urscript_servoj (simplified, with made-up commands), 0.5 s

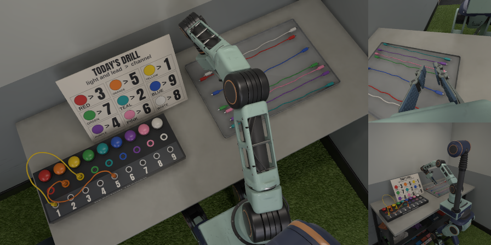R joints 16 54 14 65 -33 101 -28, 487 -187 140, -60 -33 -72, -49 87 1, 26. Torso joints 281. Base. Camera 88 214 1178, 31 -15 -94, -45 -89 -1
servoj([0.2755, 0.9477, 0.2394, 1.1392, -0.5827, 1.7541, -0.4818])
rq_move(207)
set_torso([0.281])
set_base([0.000, 0.000, 0.0000])

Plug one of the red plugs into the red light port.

servoj([0.2959, 1.0414, 0.1699, 1.0555, -0.8653, 1.5903, -0.8337])
